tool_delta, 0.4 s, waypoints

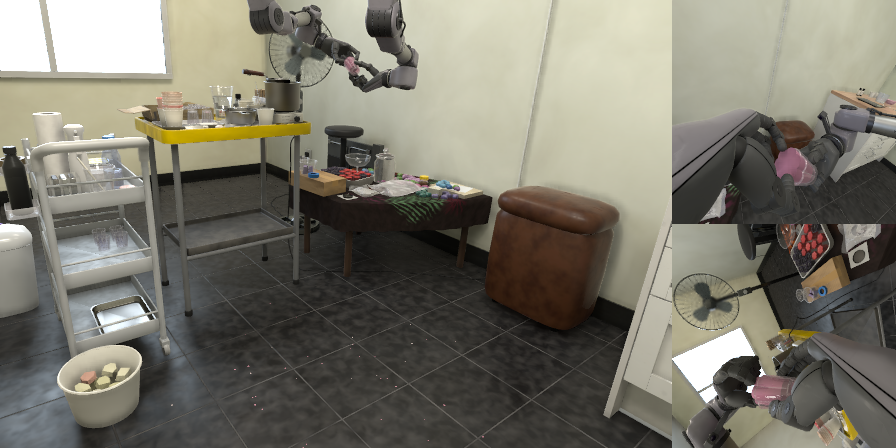R 73 24 1793, -81 -51 29, -26 76 60, 31, tips 15 24 124, 23 70 125, 5 71 125, -12 43 55, -28 40 51. L 52 6 1819, 39 65 -66, -88 4 -48, 18, tips 15 -23 109, 23 -68 110, 5 -44 74, -11 -40 66, -27 -38 59. Base. Camera 1009, 1 34 94, 100 -4 0

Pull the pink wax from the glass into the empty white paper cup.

R500500500500499500486t506537484i500482494m499480491r500500500l500500500 L500500499500500500485t503480492i499519490m500500497r500500497l500500498 B500500500
